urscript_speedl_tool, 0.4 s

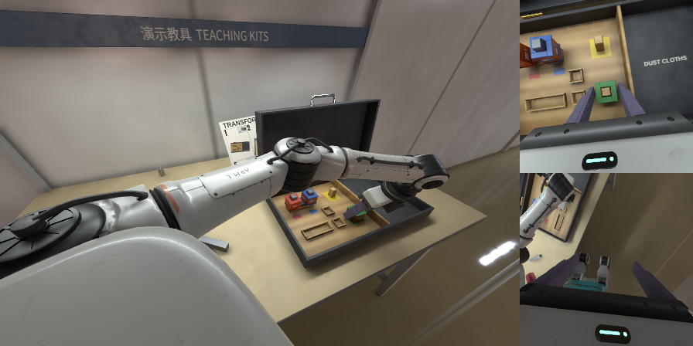R 341 59 63, 0 100 0, 66 0 -75, 128. L 328 457 405, -13 92 37, 94 -1 35, 56. Base. Head 49 36. Camera 1293, 0 58 81, 100 0 0

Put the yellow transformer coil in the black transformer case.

speedl(in_tool([0.000, 0.000, 0.000, 0.00, 0.00, 0.00]), a=5) # right
rq_move(0) # right
speedl(in_tool([0.059, -0.073, -0.120, -0.01, -0.05, 0.06]), a=5) # left
rq_move(144) # left
set_base([0.000, 0.000, 0.000])
set_head([0.00, 0.00])
